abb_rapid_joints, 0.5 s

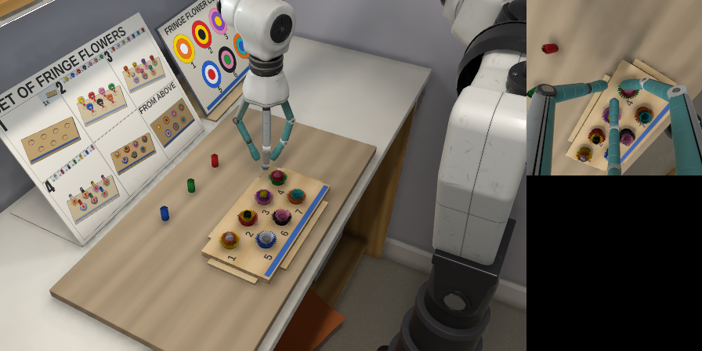R joints 104 40 -103 115 -86 81 71, 422 -86 84, 0 0 -100, -100 -4 0, 23, tips 0 -18 199, 16 9 199, -16 9 200. Torso joints 315. Base. Camera 10 626 756, 38 -65 -66, -86 -51 0
MoveAbsJ [104.0,40.4,-103.5,114.7,-86.0,80.8,70.5], vmax, fine, tool0;
g_MoveTo 23.0;
Set_thumb [0.0,-17.7,199.0];
Set_index [15.6,8.9,199.3];
Set_middle [-15.7,9.0,199.5];
Set_torso [314.7];
Set_base [0.0,0.0,0.0];

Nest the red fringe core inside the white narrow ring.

MoveAbsJ [102.0,33.8,-103.9,93.7,-84.1,80.3,56.1], vmax, fine, tool0;
g_MoveTo 22.9;
Set_thumb [0.0,-17.4,199.0];
Set_index [15.8,8.8,199.3];
Set_middle [-14.9,8.4,199.6];
Set_torso [313.1];
Set_base [-0.1,0.0,0.0];
